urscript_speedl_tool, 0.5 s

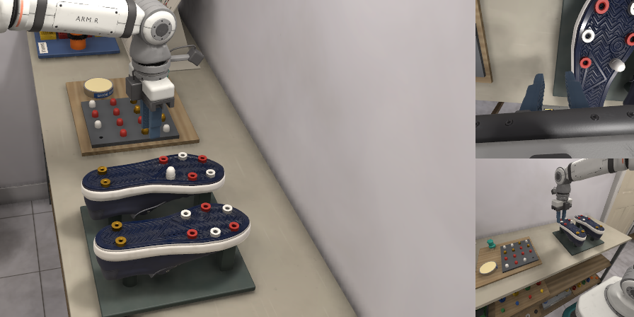R -104 696 1008, 1 100 -1, 49 -1 -87, 28. Base. Camera 1663, 6 60 80, 100 -10 0

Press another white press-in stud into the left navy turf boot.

speedl(in_tool([-0.002, -0.231, 0.069, 0.00, 0.00, -0.01]), a=5)
rq_move(190)
set_base([0.000, 0.000, 0.000])
